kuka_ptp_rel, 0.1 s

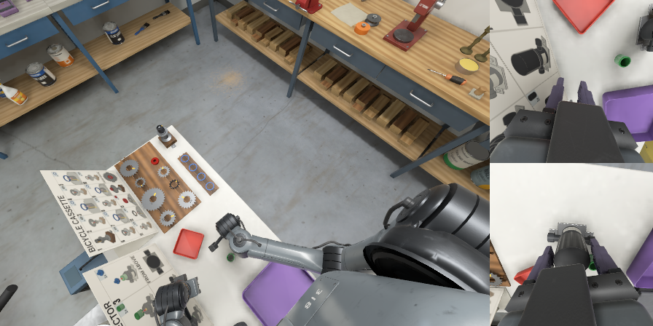R joints -10 -4 -32 83 34 -74 72, 303 -56 877, 0 0 -100, -96 -28 0, 72. L joints -27 8 -13 113 -14 -85 7, 253 178 957, 0 0 -100, -38 -92 0, 30. Torso joints 697. Base. Camera 204 -40 1807, 30 -27 -92, -68 -74 0

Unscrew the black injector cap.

R: GRIP(45.2)
